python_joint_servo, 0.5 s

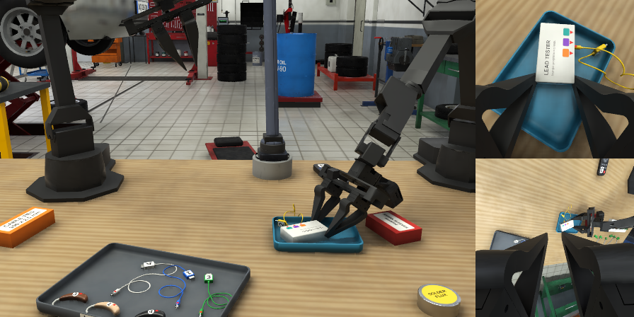R joints 44 -10 89 14 85 35, 280 -186 305, 2 37 -93, -18 92 36, 18. L joints 51 23 109 40 15 126, 353 48 18, 23 -56 -80, -93 -37 -1, 43. Camera 1089 -145 374, -96 5 -29, 5 100 0
right.servo_j([0.769, -0.177, 1.545, 0.252, 1.490, 0.607])
right.gripper.move(0.018)
left.servo_j([0.896, 0.398, 1.906, 0.705, 0.267, 2.207])
left.gripper.move(0.043)

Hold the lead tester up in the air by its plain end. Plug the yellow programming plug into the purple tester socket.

left.servo_j([0.896, 0.403, 1.907, 0.707, 0.267, 2.205])
left.gripper.move(0.058)
